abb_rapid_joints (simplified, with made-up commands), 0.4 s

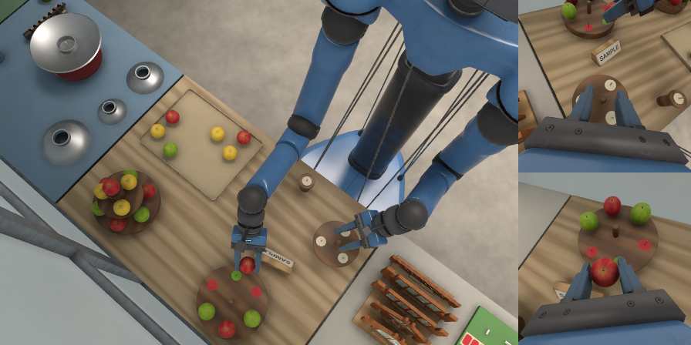R joints -8 17 98 17 -76 157, 651 -71 92, 57 37 -73, 55 -84 0, 47. L joints -5 -12 141 22 -91 154, 429 97 133, 52 -43 -73, -63 -77 0, 40. Torso joints 646. Base. Camera 760 61 1373, -26 -21 -94, -62 78 0
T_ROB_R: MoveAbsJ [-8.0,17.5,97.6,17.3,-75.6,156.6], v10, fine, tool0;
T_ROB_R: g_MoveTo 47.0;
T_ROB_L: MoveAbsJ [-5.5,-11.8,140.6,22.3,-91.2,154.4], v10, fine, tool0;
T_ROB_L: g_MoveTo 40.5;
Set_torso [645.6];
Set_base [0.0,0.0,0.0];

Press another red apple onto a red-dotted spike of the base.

T_ROB_R: MoveAbsJ [-13.6,24.9,86.0,15.1,-70.1,159.2], v200, fine, tool0;
T_ROB_R: g_MoveTo 41.3;
T_ROB_L: MoveAbsJ [-5.6,-11.9,140.7,22.3,-91.2,154.5], v10, fine, tool0;
Set_base [-0.1,0.0,0.0];
